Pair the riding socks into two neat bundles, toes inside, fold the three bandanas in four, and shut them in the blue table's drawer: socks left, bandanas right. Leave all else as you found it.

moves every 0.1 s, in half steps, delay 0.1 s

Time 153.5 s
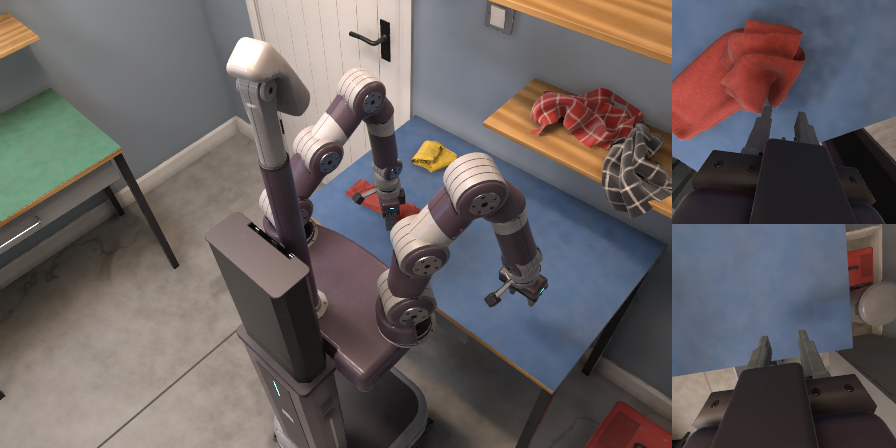C550 R584794431522595522571500429040e541677412 L509821516500600500512500401035e496696506

L498516504
L499516503
L499514503502500499495
L499512503
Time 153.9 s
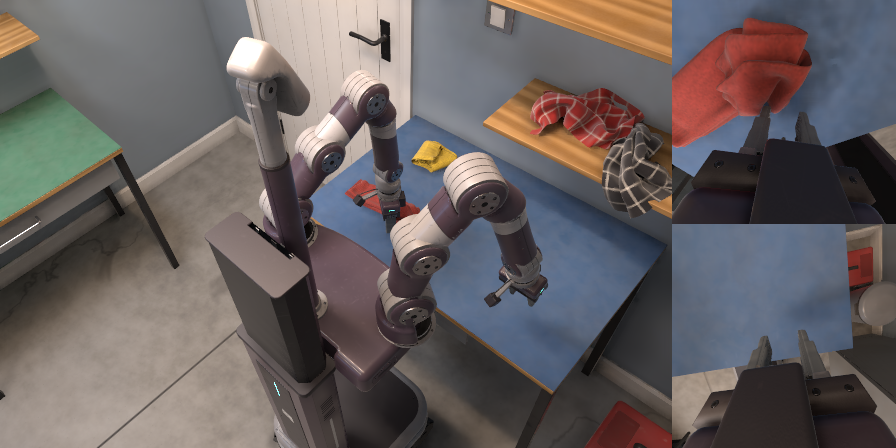C550 R584794431522595522571500429040e541677412 L509824517500600499512499401038e497699508

L498510501
L498506501500500500500
hold
hold
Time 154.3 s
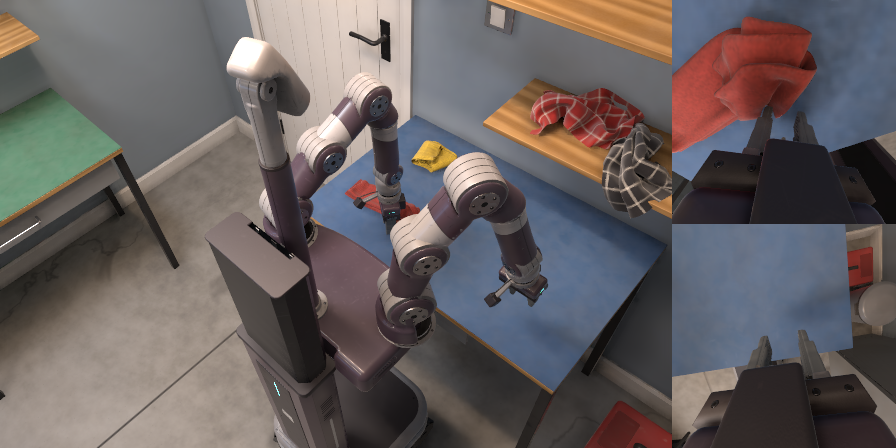C550 R584794431522595522571500429040e541677412 L509827517500600500512500401033e498701509

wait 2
L498502501
L497504499
L497504499
L499504498
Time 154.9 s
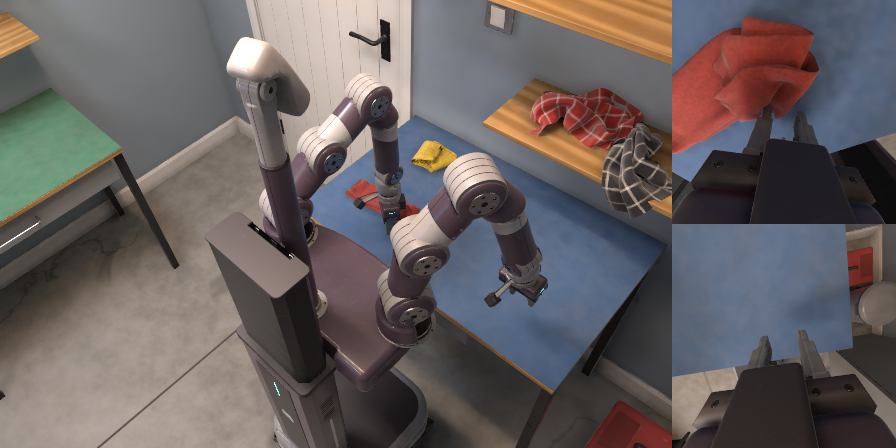C550 R584794431522595522571500429040e541677412 L509827517500600500512500401033e499702509

L499504498
L497504499
L498506501
L498506501
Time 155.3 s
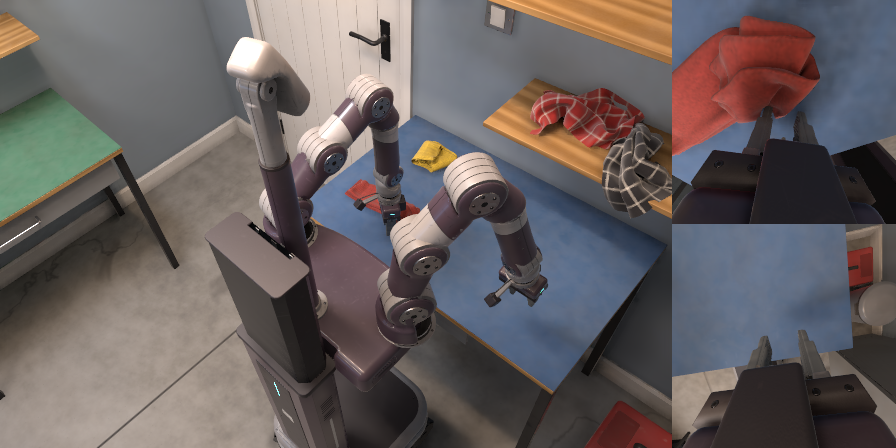C550 R584794431522595522571500429040e541677412 L509828517500600500512500401033e499703510

L497504499
L499504498
hold
hold
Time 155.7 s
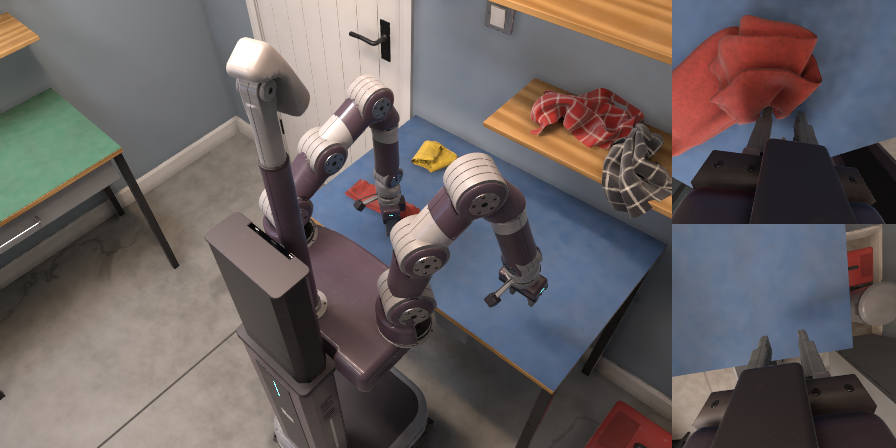C550 R584794431522595522571500429040e541677412 L509829517500600500512500401033e500703510

hold
hold
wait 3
L497502499498500501495
hold
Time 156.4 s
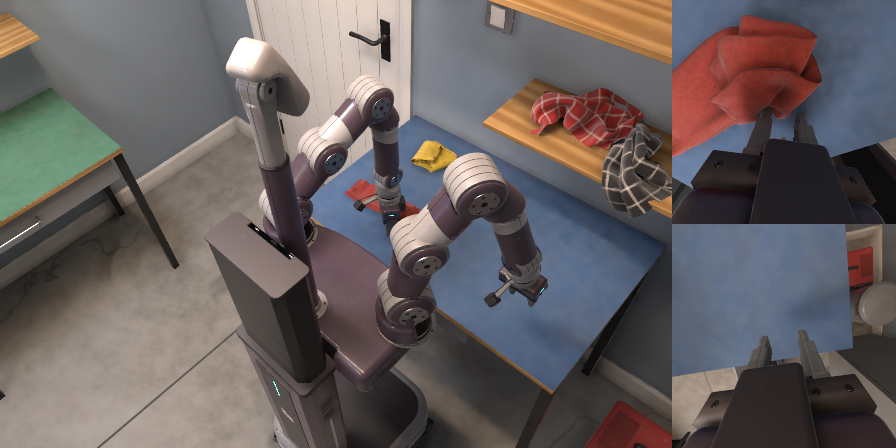C550 R584794431522595522571500429040e541677412 L509829517500600500512500401028e500703510

hold
L499504498
L497504499498500501495
hold
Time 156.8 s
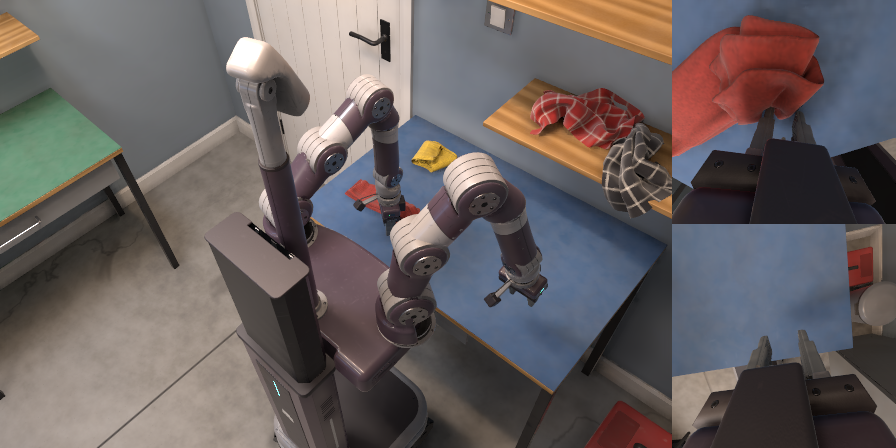C550 R584794431522595522571500429040e541677412 L509829517500600500512500401023e499703510

L499502498499500503493
hold
L497504499
L497504499500500500500
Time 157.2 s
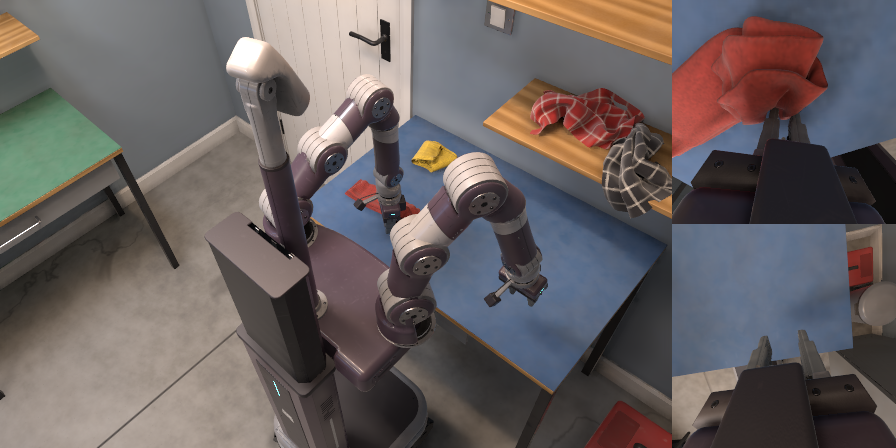C550 R584794431522595522571500429040e541677412 L509829518500600500512500401016e500703510

L499504498500500500497
hold
hold
hold
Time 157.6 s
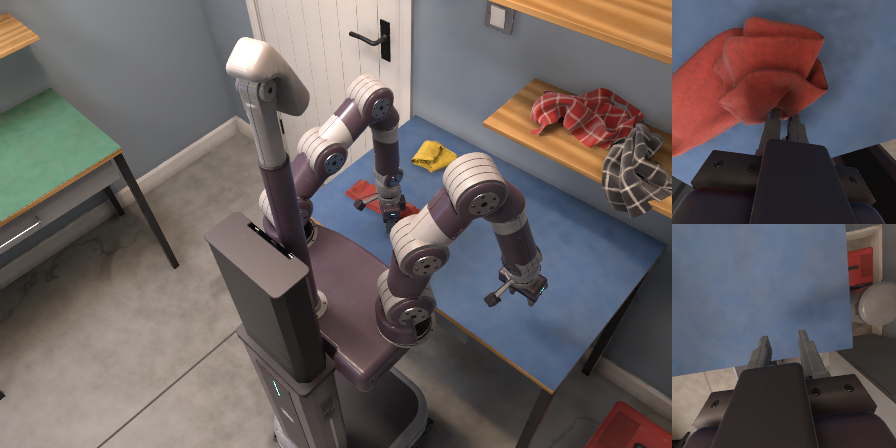C550 R584794431522595522571500429040e541677412 L509829518500600500512500401014e500703510

L496504498498500501495
L497504499
hold
hold
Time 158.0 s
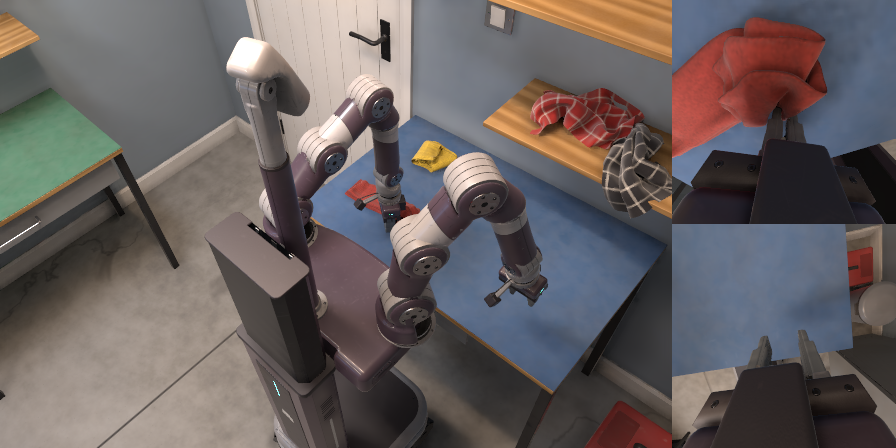C550 R584794431522595522571500429040e541677412 L509829518500600500512500401009e499703510

L496504498500502500497
hold
hold
L497498499500500500500
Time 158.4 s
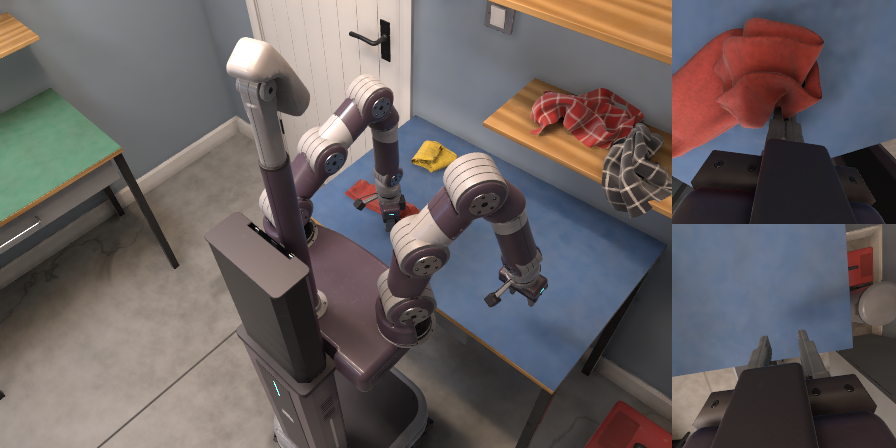C550 R584794431522595522571500429040e541677412 L509829518500600500512500401005e499703510

hold
L500500500
L500500500500500500506
hold
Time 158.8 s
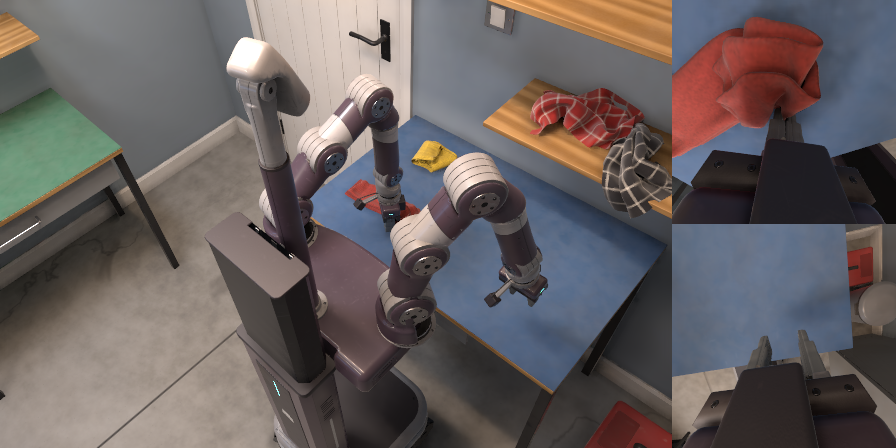C550 R584794431522595522571500429040e541677412 L509829518500600500512500401011e499703510

L497500499500500500495
hold
L498500501500500500503
hold
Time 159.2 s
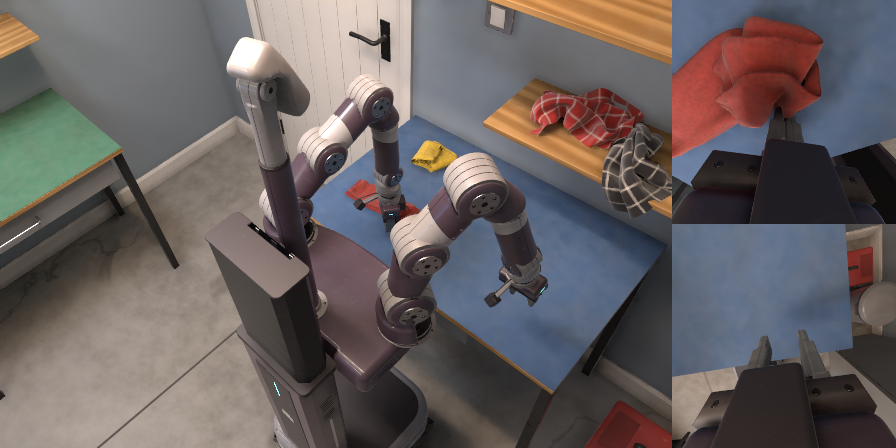C550 R584794431522595522571500429040e541677412 L509829518500600500512500401006e499703510

hold
L497500499500500500497
hold
L498500501502500499503
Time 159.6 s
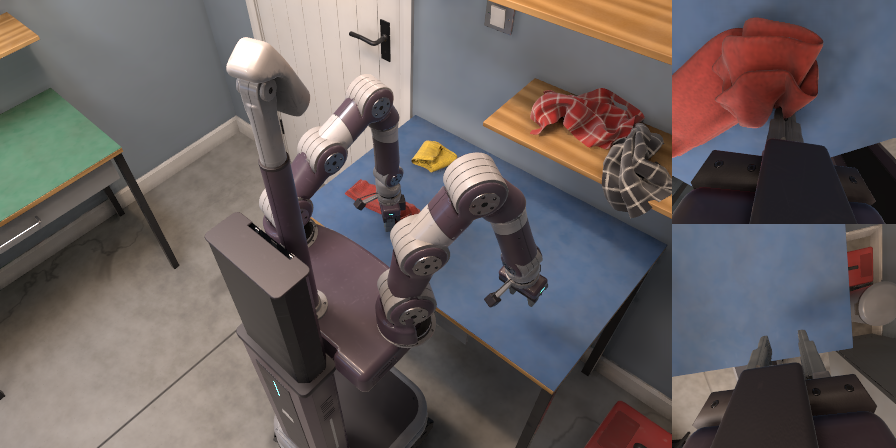C550 R584794431522595522571500429040e541677412 L509829518500600500512500401004e499703510

hold
hold
L498500501500500500500
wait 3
L498496501
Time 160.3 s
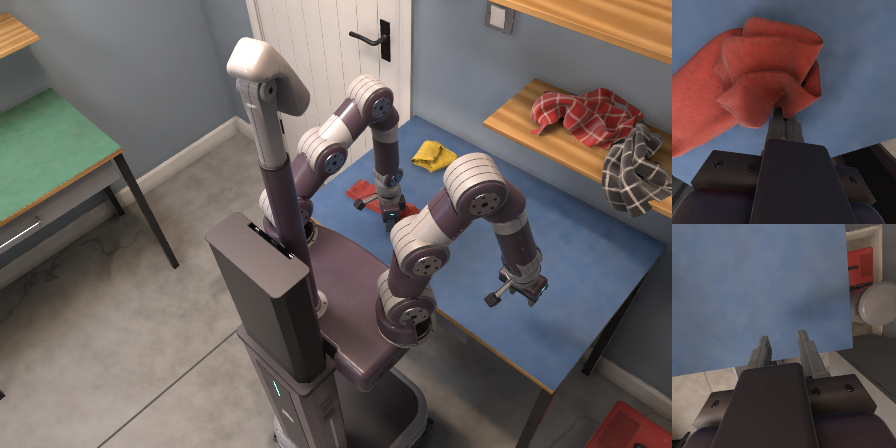C550 R584794431522595522571500429040e541677412 L509829518500600500512500401005e499703510

L498490501
L498488501
L499488498
L499486498
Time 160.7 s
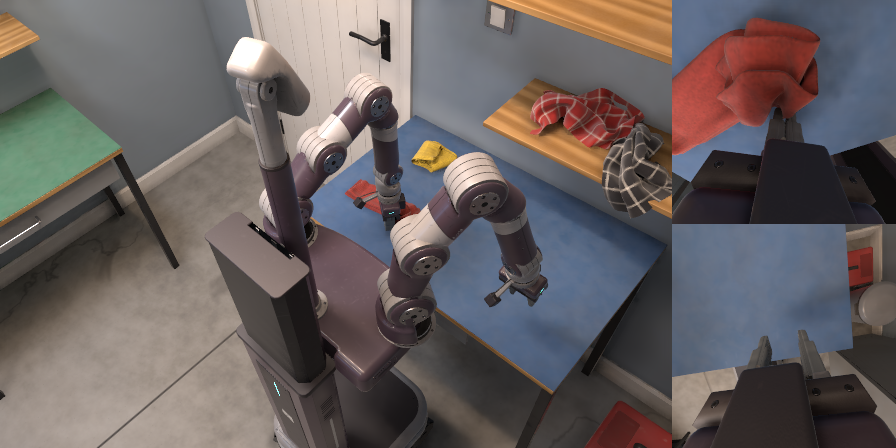C550 R584794431522595522571500429040e541677412 L509827518500600500512500401006e498701510

L500484500
L500484500
L500484500
L500484500500500500495
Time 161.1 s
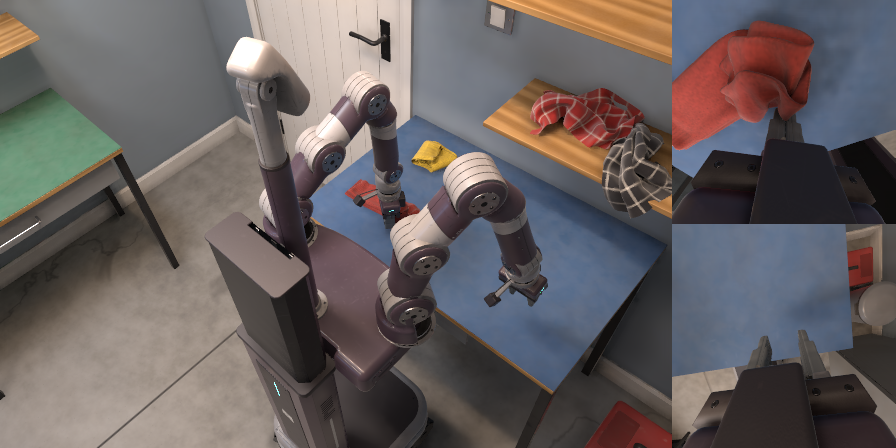C550 R584794431522595522571500429040e541677412 L509824518500600500512500401005e497699508

L500482500
L500482500
L500482500501500497500
L502482499
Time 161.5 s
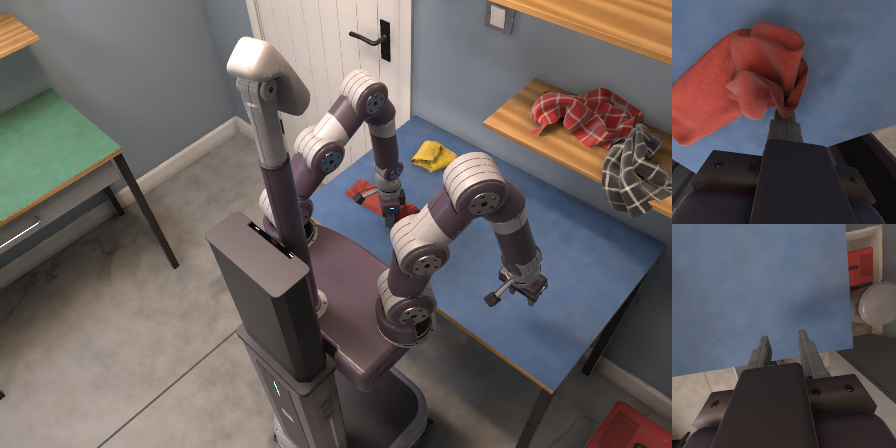C550 R584794432522595522571500429040e541677412 L508823518499600500512500401003e496698508

L502496499502500499500
hold
hold
hold
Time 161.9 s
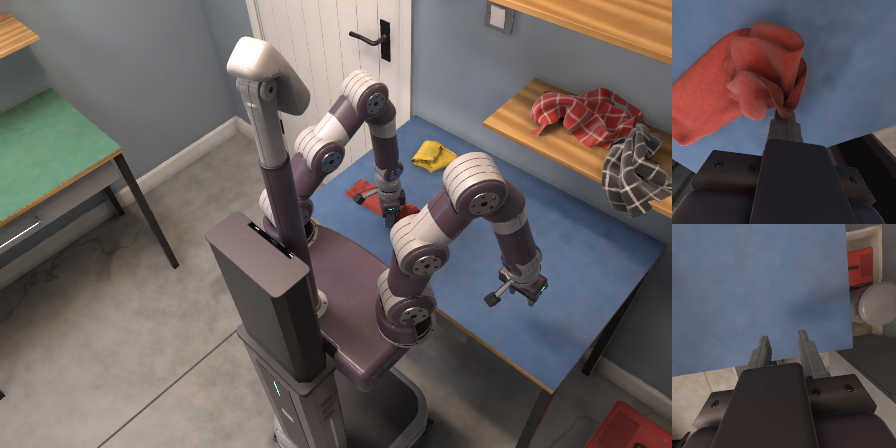C550 R584794431522595522571500429040e541677412 L509823518499600500512500401003e496698508

hold
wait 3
L502498496501500497500
L503504494
L502508492
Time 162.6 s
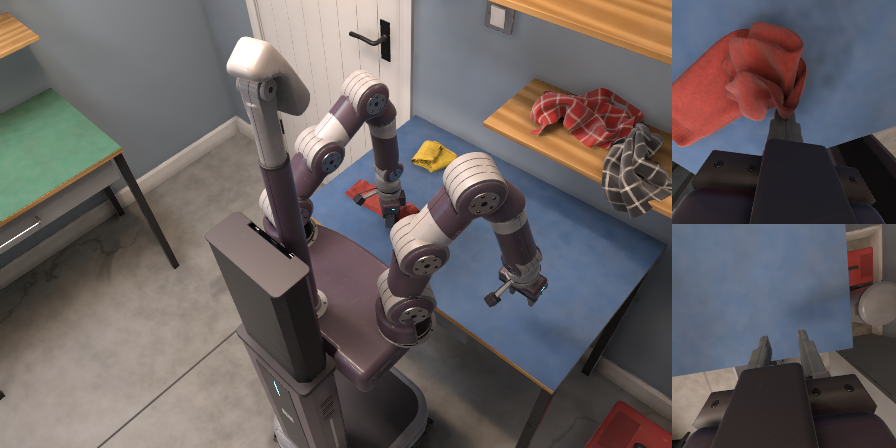C550 R584794431522595522571500429040e541677412 L509824517499600500512500401003e497699508

L499508491
L499506494
hold
L497500499
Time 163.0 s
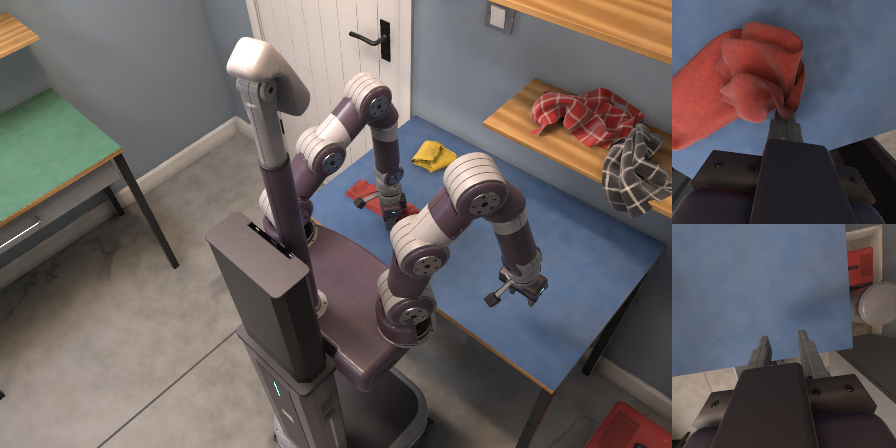C550 R584794431522595522571500429040e541677412 L509826516500600500512500401003e498700508

hold
hold
L497498495
L495498491
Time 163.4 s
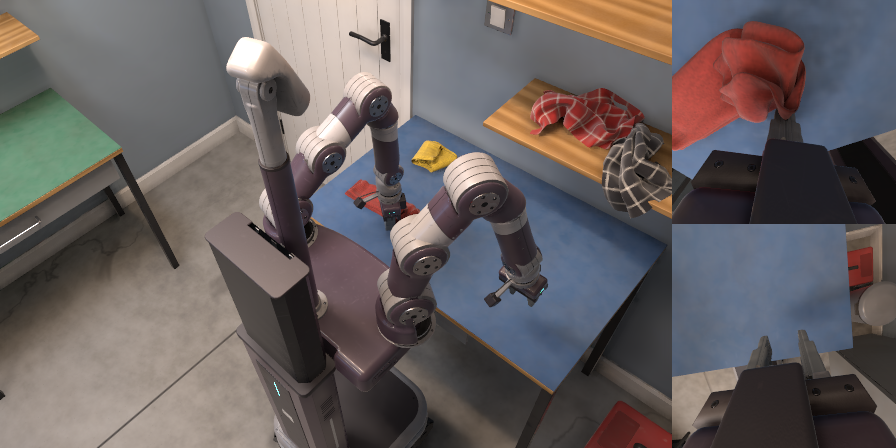C550 R584794431522595522571500429040e541677412 L509825516500600500512500401003e498700508

L494498490
L496498489
L496498489
L495498487
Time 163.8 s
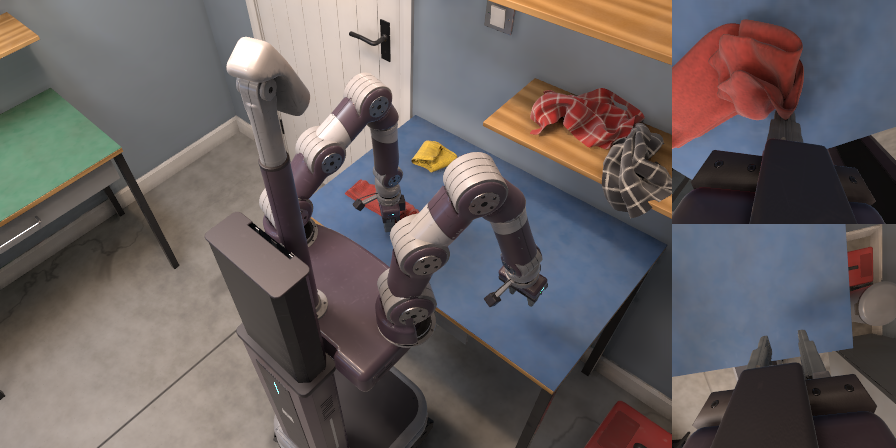C550 R584794431522595522571500429040e541677412 L509825515500600501512501401003e498700507

L494498485
L493500483
L492500482
L491498480
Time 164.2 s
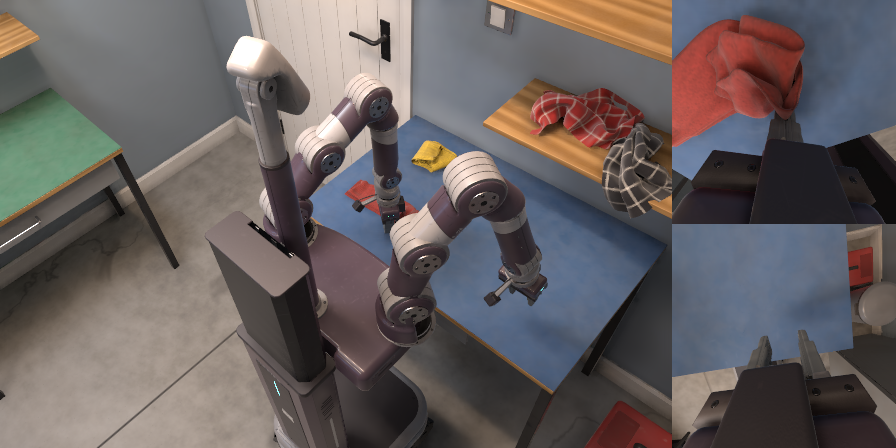C550 R584794432522595522571500429040e541677412 L508825514500600501512501401004e498699506

L489500477
L488500475
L487500473
L500494496500500500500
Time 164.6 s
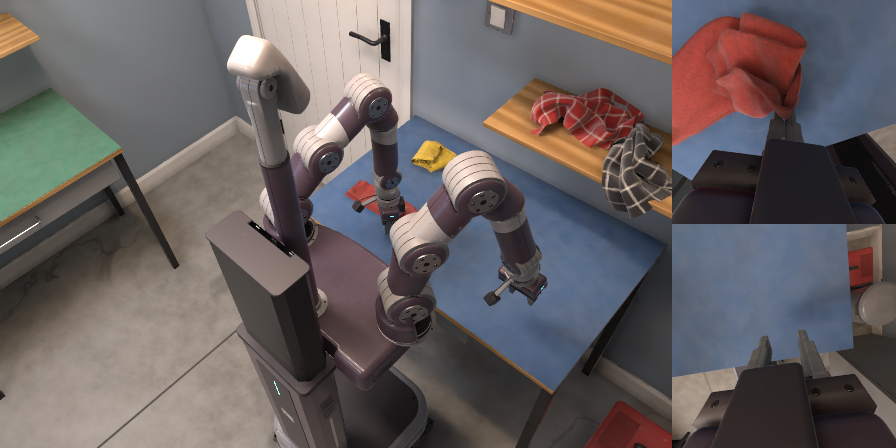C550 R584794432522595521571500429040e541677412 L508825513500600501513501401005e498699504

hold
hold
hold
hold
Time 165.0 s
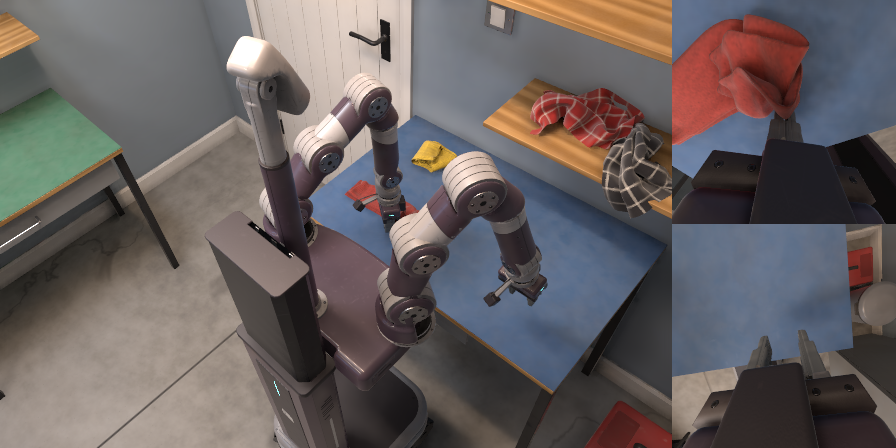C550 R584794432522595522571500429040e541677412 L509825514500600501513501401004e498699505

hold
hold
L498500497
L499504505499502498515
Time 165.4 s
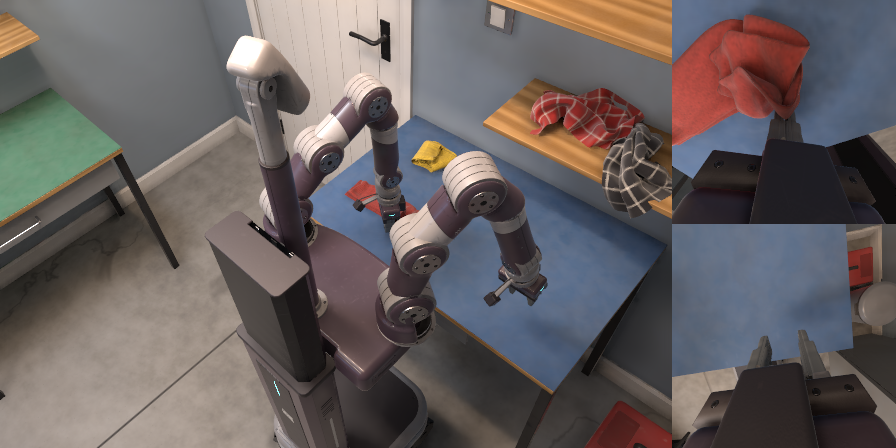C550 R584794432522595522571500429040e541677412 L509825514500600501513501401003e498699506

L499502503499500498509
L498500501500500500506
L499498503
L499494503500500500503
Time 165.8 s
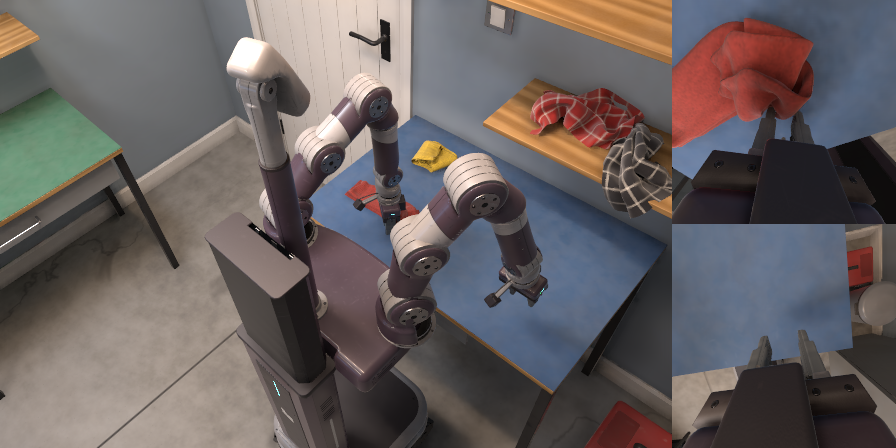C550 R584794431522595522571500429040e541677412 L509825515500600501512501401025e498699507

L498480501
L498468504
L498460508
L497458511500500500504
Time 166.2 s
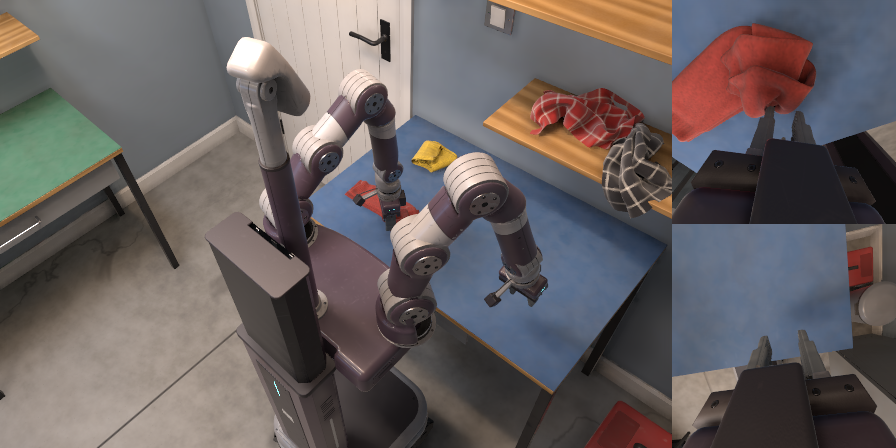C550 R584794431522595522571500429040e541677412 L509819516500600501512501401027e494695505

L496466514500496500500
L497478515500492500503
L499486522499490498500
L497490527497486499500
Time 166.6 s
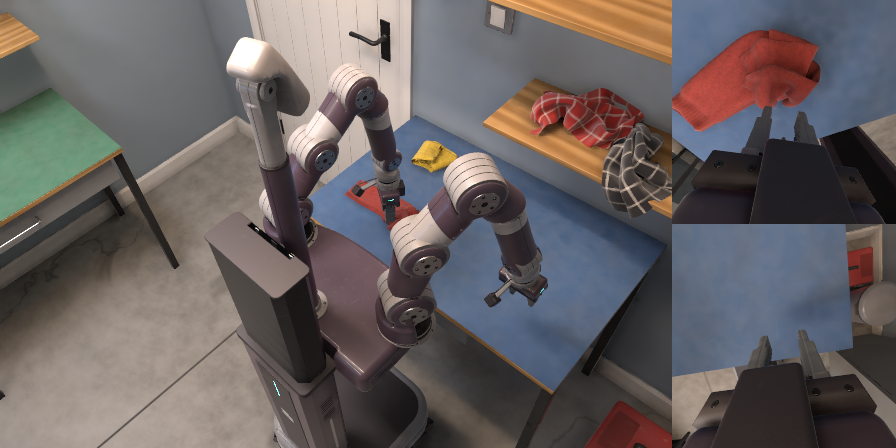C550 R584794431522595522571500429040e541677412 L509814520501600501517501402034e490691505

L497492534498484501500
L497492539500484500505
L497494539500486500500
L496496537500488500500
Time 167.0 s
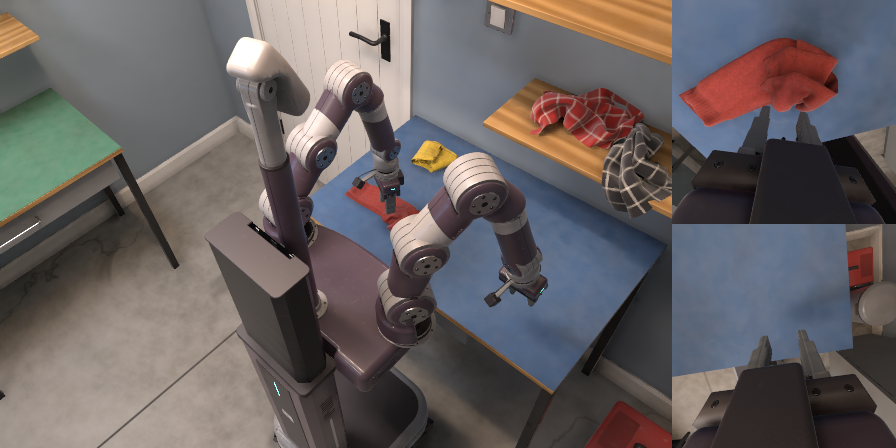C550 R584794431522595522571500429040e541677412 L508812528500600500529499404039e487691509

L495498528500490500500
L498498520
L499498510
L499498503502498499500
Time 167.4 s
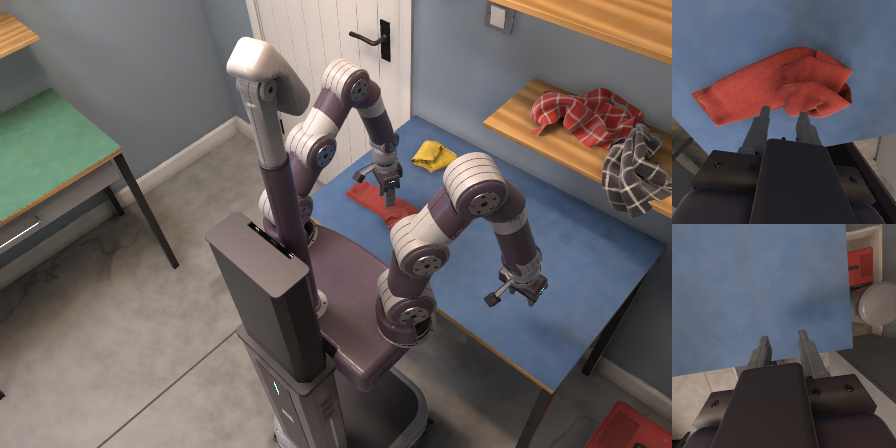C550 R584794431522595522571500429040e541677412 L508812533500600499533499406039e486692512

hold
hold
L498500489500496500494
L500502479500490500481
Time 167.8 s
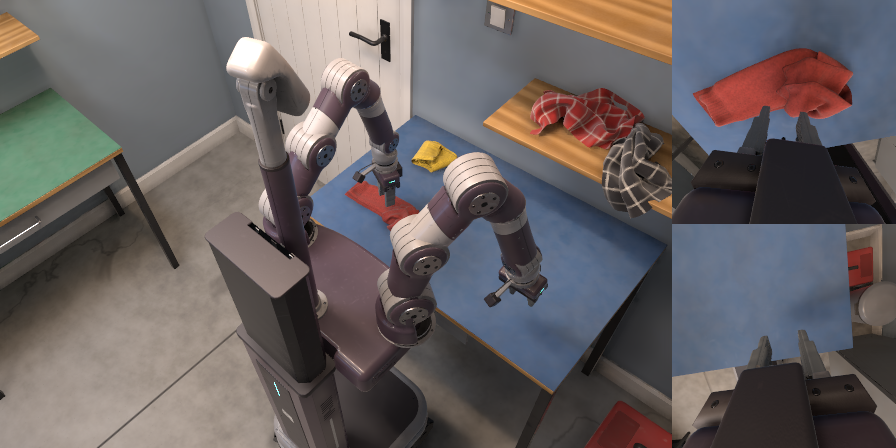C550 R584794431522595522571500429040e541677412 L508812532501600500535500406033e487692511

L502504471501484502500
L502508464501480502489
L501512465500478500500
L500514468500480500491
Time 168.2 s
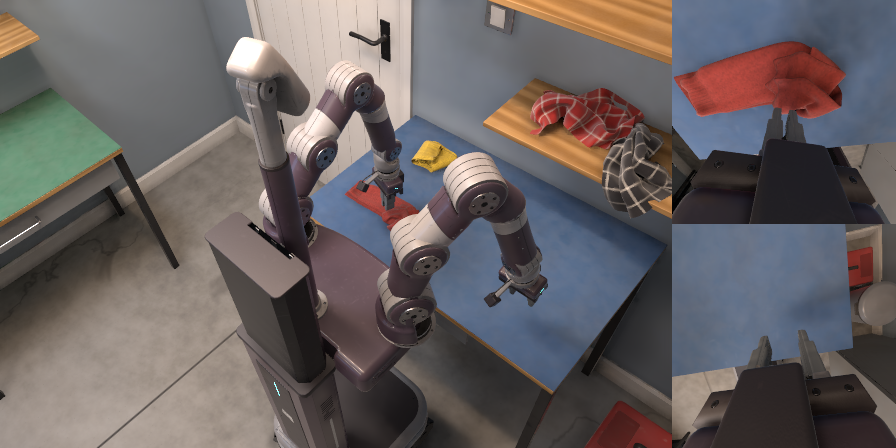C550 R584794431522595522571500429040e541677412 L509814525500600501548501412009e489692508

L499516470500482500500
L498518473500486500500
L497522474499492498500
L497526479
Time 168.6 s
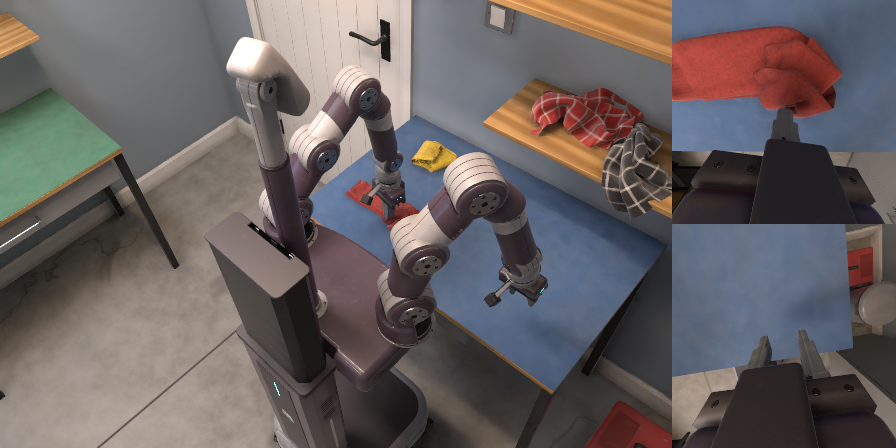C550 R584794431522595522571500429040e541677412 L509819519500600500557500418000e493695507

L496528486
L497526495500500500500
L497520499
L497514499
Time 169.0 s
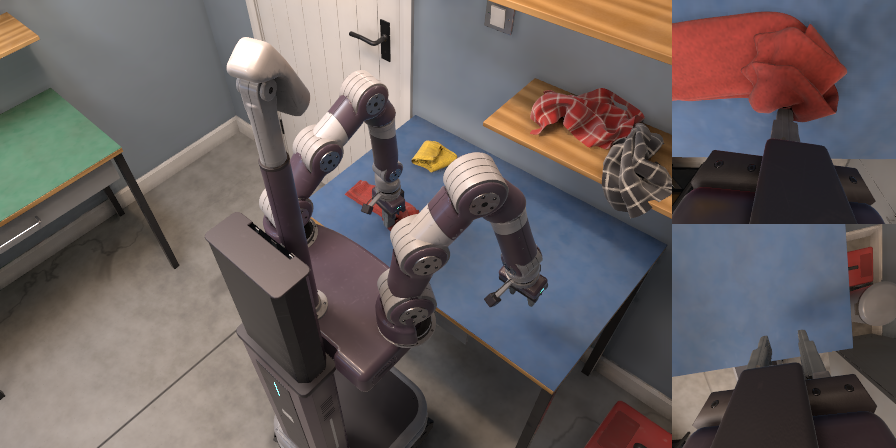C550 R584794431522595522571500429040e541677412 L509825518500600500557500418000e497699508

hold
hold
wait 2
L500500500
L498502501
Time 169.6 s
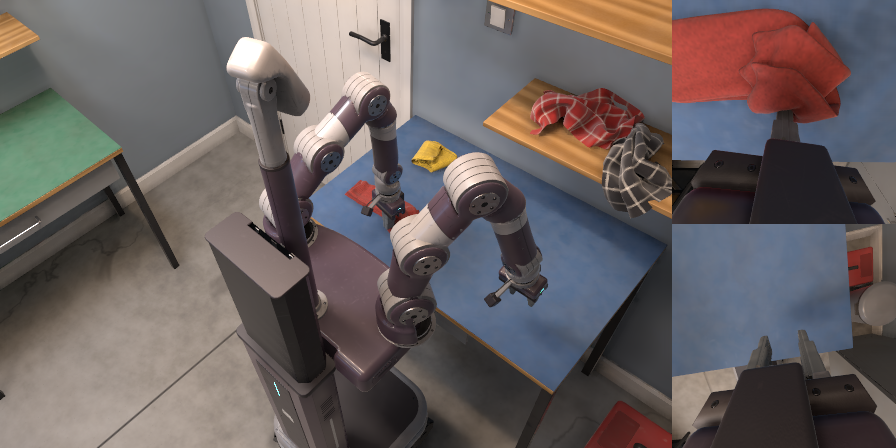C550 R584794431522595522571500429040e541677412 L509826518500600500557500418000e497700509

L497504499
hold
hold
L497502499
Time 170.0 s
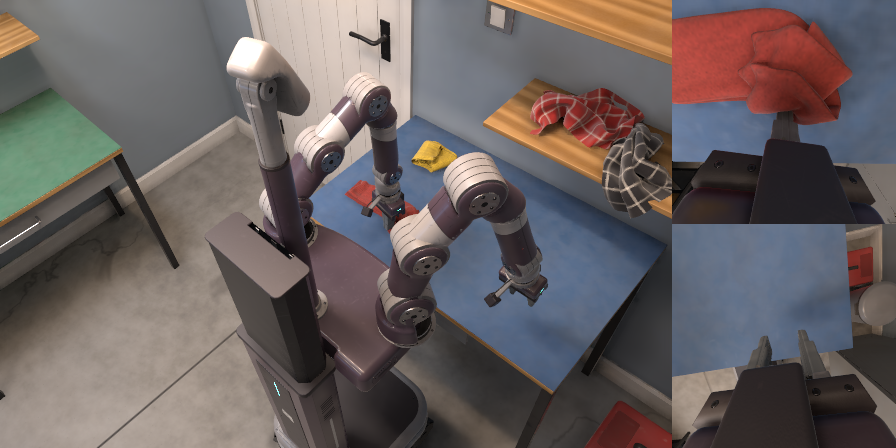C550 R584794431522595522571500429040e541677412 L509826518500600500557500418000e498701509

hold
L500502500
L500502500
hold
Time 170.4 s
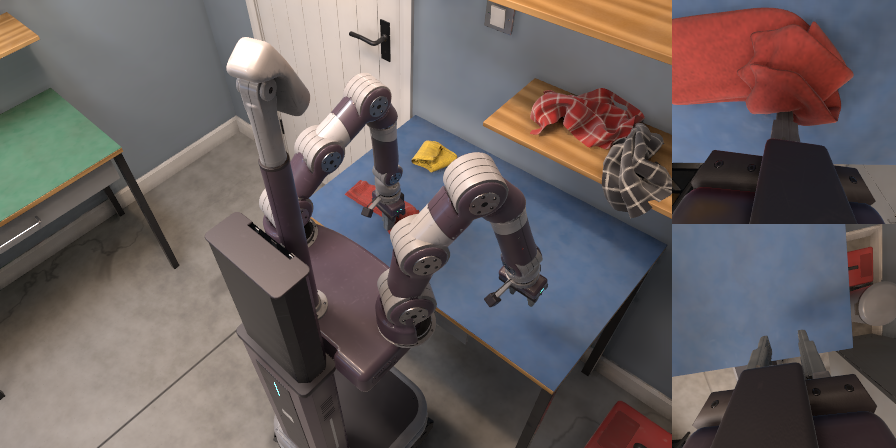C550 R584794431522595522571500429040e541677412 L509827518500600500557500418000e498701509

L497502499
hold
L497502499
hold
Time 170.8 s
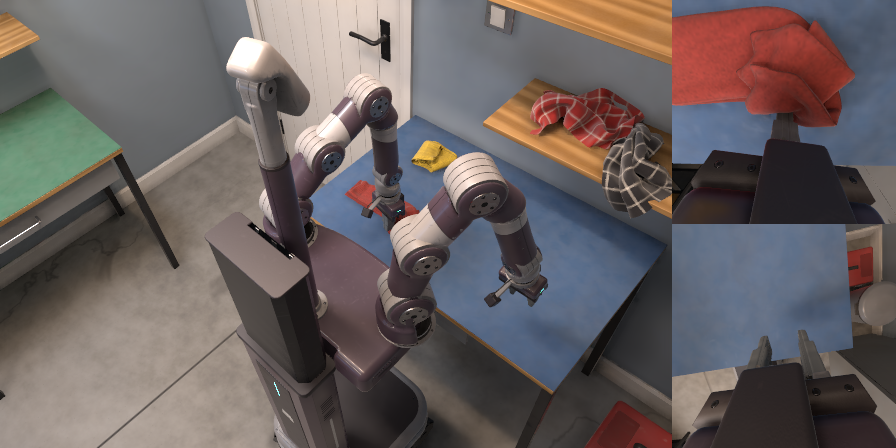C550 R584794431522595522571500429040e541677412 L509828518500600500557500418000e498702510

L500502500
L500502500
L497502499
L497504499
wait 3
L495504496
L493504495
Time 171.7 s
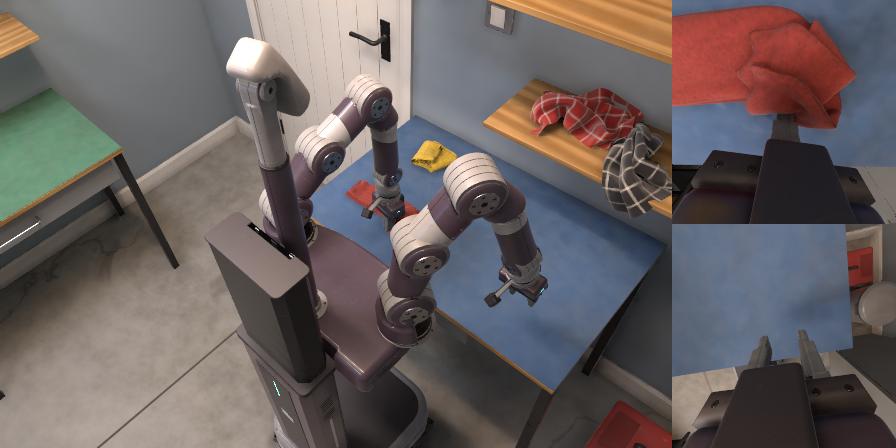C550 R584794431522595522571500429040e541677412 L509828517500600500557500418000e499702510

L490504494
L489504493
L490504490
L490502490
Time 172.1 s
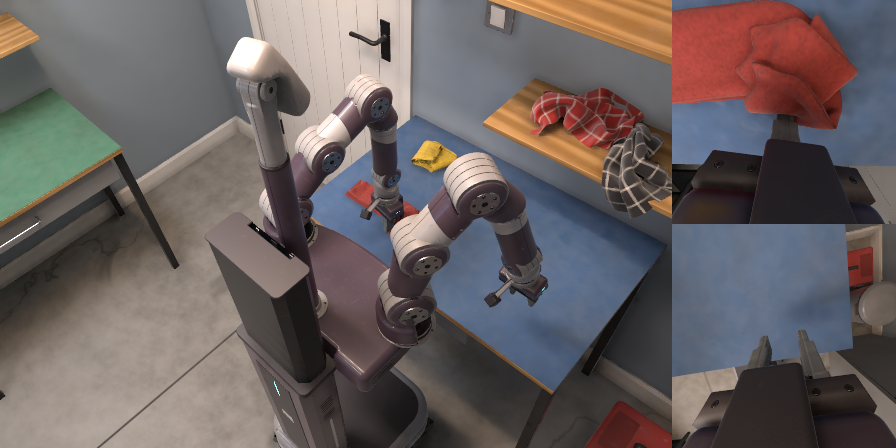C550 R584794431522595522571500429040e541677412 L508828517501600501557500418000e499702509

L488504491
L489504493
L488504491
L488504491
